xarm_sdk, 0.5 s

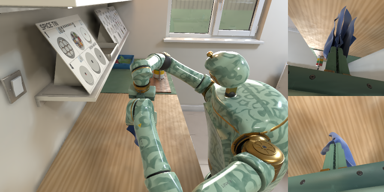R 504 -70 226, -4 -25 -97, -99 15 1, 2. L 504 35 214, 0 -68 -73, 100 0 0, 2. Base. Camera 480 656 676, 3 -88 -47, -100 -4 2
right.set_servo_cartesian([504.0, -69.9, 226.1, 179.7, -14.8, -98.7])
right.set_gripper_position(14)
left.set_servo_cartesian([503.8, 35.3, 213.6, -179.9, 42.9, 90.1])
left.set_gripper_position(19)
base.move(0.0, 0.0, 0.0)

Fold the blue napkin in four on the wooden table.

right.set_servo_cartesian([504.3, -69.5, 224.6, 179.7, -14.8, -109.3])
left.set_servo_cartesian([503.6, 31.4, 217.1, -179.9, 42.9, 90.1])
left.set_gripper_position(43)
base.move(0.1, 0.2, 0.0)
